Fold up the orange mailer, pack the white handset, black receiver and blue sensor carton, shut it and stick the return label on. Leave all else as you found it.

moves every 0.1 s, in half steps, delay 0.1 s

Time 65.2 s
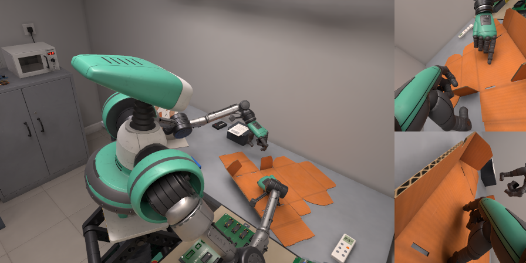C532 R588707453545586522462497592072t508488621i515607623m506544575r490541566l478539560e540668348 L582685508511599489436516575029t516483607i516423608m506456574r490460566l479461560e488656508

L466534520499504496500e470544493
L445546536501502494500e454562486
L426554552503500495500e442570481
L414556561505496497500e440566479
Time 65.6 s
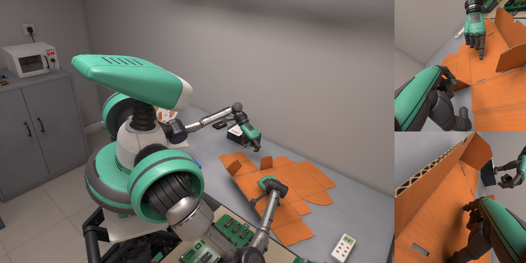C532 R588707453545587522462497593072t508488621i515607623m506544575r490541566l478539560e540668348 L573691512515598488438518576029t516483607i516423608m506456574r490460566l479461560e483663507

L416552561506494499500e444556480
L437540548506494501500e458536485
Ri514502500 L468526528e480518492
Ri514502499
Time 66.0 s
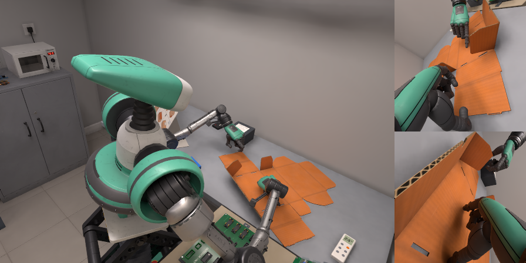C532 R588707453545586522462497593072t508488621i515607623m506544575r490541566l478539560e540668348 L557699522517598493435516575029t516483607i516423608m506456574r490460566l479461560e471674503

hold
hold
Ri514501500
hold
hold
